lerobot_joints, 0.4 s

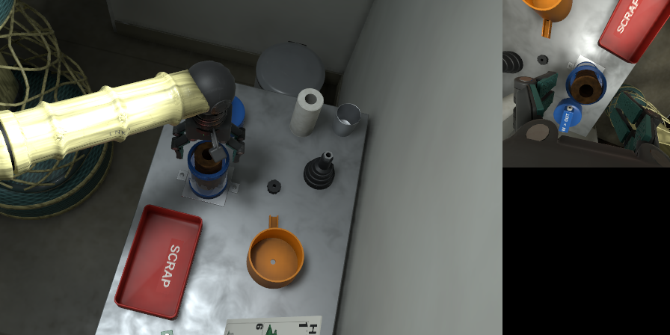R joints 118 37 57 98 -69 -73 -58, 780 -175 185, 0 0 -100, -95 -32 0, 98. Torso joints 667. Base. Camera 961 -616 1213, -8 39 -92, 93 36 7
{"j1.pos": 118.2, "j2.pos": 37.3, "j3.pos": 57.1, "j4.pos": 97.8, "j5.pos": -69.4, "j6.pos": -73.4, "j7.pos": -57.8, "grip.pos": 88, "t1.pos": 667.5, "forward.pos": 0.0, "left.pos": 0.0, "turn_left.pos": 0.0}

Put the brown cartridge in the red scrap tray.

{"j1.pos": 117.9, "j2.pos": 37.1, "j3.pos": 56.8, "j4.pos": 97.8, "j5.pos": -69.6, "j6.pos": -72.8, "j7.pos": -57.6, "grip.pos": 67, "t1.pos": 667.4, "forward.pos": 0.0, "left.pos": 0.0, "turn_left.pos": 0.0}
